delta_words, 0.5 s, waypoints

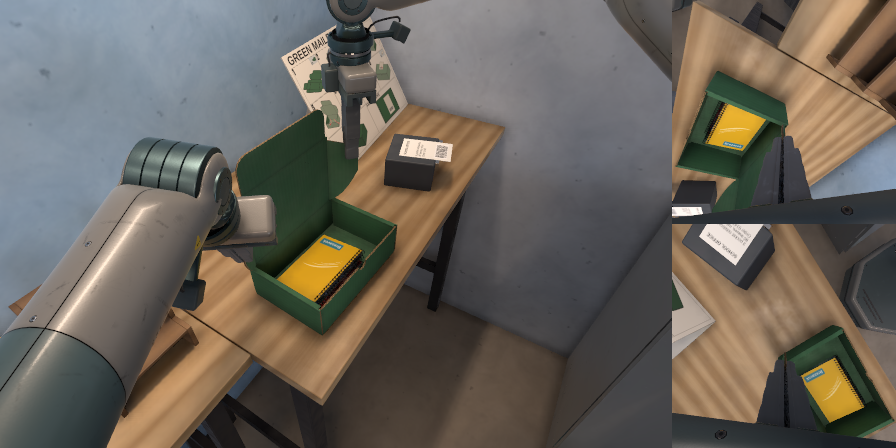R 14 395 633, -1 100 0, 23 0 -97, 2. L -150 418 400, -5 86 51, -100 -1 -8, 2. Base. Camera 574, -2 67 74, 100 3 0

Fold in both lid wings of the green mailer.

R right 5 down 10 near 40 tipaway 2 cw 43 tipleft 6 close 2 L right 45 down 10 away 10 tipaway 5 ccw 42 tipleft 3 close 2 B500500500
